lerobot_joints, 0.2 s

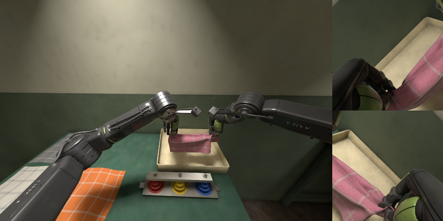R joints 116 51 -103 104 -98 64 -135, 538 -197 979, 1 2 -100, 98 20 2, 0, tips 11 42 120, 21 48 125, 4 58 123, -12 49 122, -28 49 109. L joints 85 13 -63 92 52 -97 55, 538 -17 976, 0 -1 -100, -98 19 0, 0, tips 16 -50 120, 23 -58 127, 4 -53 125, -12 -48 122, -28 -50 109. Torso joints 305. Base. Camera 115 2 1305, 90 4 -44, 4 -100 0
{"right_j1.pos": 115.5, "right_j2.pos": 50.7, "right_j3.pos": -103.1, "right_j4.pos": 103.6, "right_j5.pos": -98.2, "right_j6.pos": 63.8, "right_j7.pos": -134.8, "right_grip.pos": 0, "right_thumb_x.pos": 10.6, "right_thumb_y.pos": 42.1, "right_thumb_z.pos": 120.4, "right_index_x.pos": 21.2, "right_index_y.pos": 47.6, "right_index_z.pos": 124.8, "right_middle_x.pos": 4.2, "right_middle_y.pos": 58.4, "right_middle_z.pos": 123.4, "right_ring_x.pos": -12.4, "right_ring_y.pos": 48.9, "right_ring_z.pos": 122.1, "right_little_x.pos": -27.6, "right_little_y.pos": 48.9, "right_little_z.pos": 109.4, "left_j1.pos": 84.7, "left_j2.pos": 12.9, "left_j3.pos": -62.5, "left_j4.pos": 91.5, "left_j5.pos": 51.7, "left_j6.pos": -96.5, "left_j7.pos": 55.4, "left_grip.pos": 0, "left_thumb_x.pos": 16.5, "left_thumb_y.pos": -50.4, "left_thumb_z.pos": 119.9, "left_index_x.pos": 22.7, "left_index_y.pos": -58.4, "left_index_z.pos": 127.0, "left_middle_x.pos": 4.3, "left_middle_y.pos": -53.2, "left_middle_z.pos": 124.8, "left_ring_x.pos": -12.1, "left_ring_y.pos": -47.6, "left_ring_z.pos": 122.0, "left_little_x.pos": -27.9, "left_little_y.pos": -49.8, "left_little_z.pos": 109.3, "t1.pos": 305.0, "forward.pos": 0.0, "left.pos": 0.0, "turn_left.pos": 0.0}

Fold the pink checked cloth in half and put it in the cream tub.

{"right_j1.pos": 114.6, "right_j2.pos": 51.2, "right_j3.pos": -103.7, "right_j4.pos": 104.5, "right_j5.pos": -99.7, "right_j6.pos": 62.8, "right_j7.pos": -133.9, "right_grip.pos": 0, "right_thumb_x.pos": 19.4, "right_thumb_y.pos": 69.6, "right_thumb_z.pos": 105.6, "right_index_x.pos": 18.3, "right_index_y.pos": 26.1, "right_index_z.pos": 113.3, "right_middle_x.pos": 4.0, "right_middle_y.pos": 52.7, "right_middle_z.pos": 120.9, "right_ring_x.pos": -12.7, "right_ring_y.pos": 47.7, "right_ring_z.pos": 121.4, "right_little_x.pos": -27.1, "right_little_y.pos": 49.5, "right_little_z.pos": 109.4, "left_j1.pos": 84.3, "left_j2.pos": 13.8, "left_j3.pos": -64.1, "left_j4.pos": 92.7, "left_j5.pos": 51.8, "left_j6.pos": -95.2, "left_j7.pos": 56.6, "left_grip.pos": 0, "left_thumb_x.pos": 19.9, "left_thumb_y.pos": -75.1, "left_thumb_z.pos": 104.7, "left_index_x.pos": 18.9, "left_index_y.pos": -30.6, "left_index_z.pos": 113.9, "left_middle_x.pos": 4.9, "left_middle_y.pos": -43.1, "left_middle_z.pos": 120.1, "left_ring_x.pos": -12.1, "left_ring_y.pos": -47.5, "left_ring_z.pos": 122.0, "left_little_x.pos": -27.7, "left_little_y.pos": -50.5, "left_little_z.pos": 109.3, "t1.pos": 306.1, "forward.pos": 0.0, "left.pos": 0.0, "turn_left.pos": 0.0}
